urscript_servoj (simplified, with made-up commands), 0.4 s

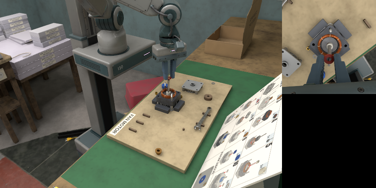R joints 70 52 78 117 -59 64 -114, 482 -109 147, 0 0 -100, -49 -87 0, 17. Torso joints 527. Camera 890 -704 545, -57 61 -55, 75 65 -5
servoj([1.2171, 0.9080, 1.3527, 2.0468, -1.0239, 1.1180, -1.9982])
rq_move(215)
set_torso([0.527])

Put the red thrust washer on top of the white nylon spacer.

servoj([1.1909, 0.9360, 1.2949, 2.0585, -1.0744, 1.0756, -1.9757])
rq_move(221)
